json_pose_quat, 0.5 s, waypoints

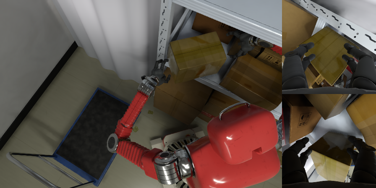R 557 -317 995, 47 16 -87, -88 2 -47, 105, tips 18 -61 147, 18 60 147, -18 60 147, -18 -60 147. L 555 73 923, 57 -63 -54, 67 -2 74, 79, tips 18 47 147, 18 -47 147, -18 -47 147, -18 47 147. Camera 66 315 2025, 32 -6 -94, -27 -96 -3
{"right": {"position": [0.557, -0.317, 0.995], "rotation": [0.229, -0.691, 0.676, -0.113], "gripper": 0.105, "thumb": [0.018, -0.061, 0.147], "index": [0.018, 0.060, 0.147], "middle": [-0.018, 0.060, 0.147], "ring": [-0.018, -0.060, 0.147]}, "left": {"position": [0.555, 0.073, 0.923], "rotation": [0.479, 0.712, 0.511, 0.055], "gripper": 0.079, "thumb": [0.018, 0.047, 0.147], "index": [0.018, -0.047, 0.147], "middle": [-0.018, -0.047, 0.147], "ring": [-0.018, 0.047, 0.147]}}

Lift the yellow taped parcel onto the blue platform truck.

{"right": {"position": [0.561, -0.316, 0.978], "rotation": [0.233, -0.693, 0.673, -0.110], "gripper": 0.104, "thumb": [0.018, -0.060, 0.147], "index": [0.018, 0.061, 0.147], "middle": [-0.018, 0.060, 0.146], "ring": [-0.018, -0.061, 0.147]}, "left": {"position": [0.563, 0.064, 0.922], "rotation": [0.476, 0.712, 0.513, 0.061], "index": [0.018, -0.048, 0.146], "middle": [-0.018, -0.048, 0.146], "ring": [-0.018, 0.048, 0.146]}}
